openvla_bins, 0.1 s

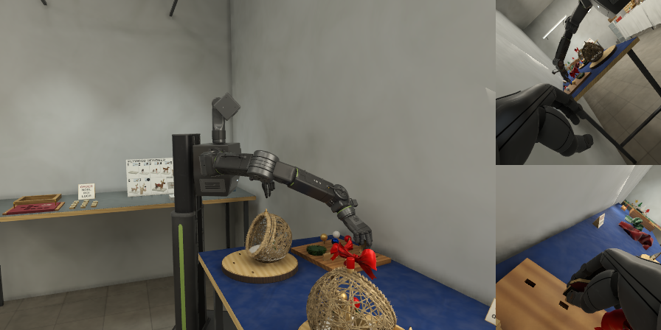R 404 286 1198, 17 97 14, 46 5 -88, 1, tips 13 32 104, 20 45 105, 5 46 105, -8 35 48, -18 34 43. L 110 172 1954, 9 94 -32, -17 33 93, 22, tips 12 -22 104, 20 -56 106, 5 -57 105, -8 -34 56, -18 -33 50. Base. Camera 473, -2 -99 -10

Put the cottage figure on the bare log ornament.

128 126 128 128 127 128 0 128 128 128 128 128 128 128 128 128 128 128 128 128 128 128 128 128 128 128 128 128 70 128 128 128 128 128 128 128 128 128 128 128 128 128 128 128 128 128 128
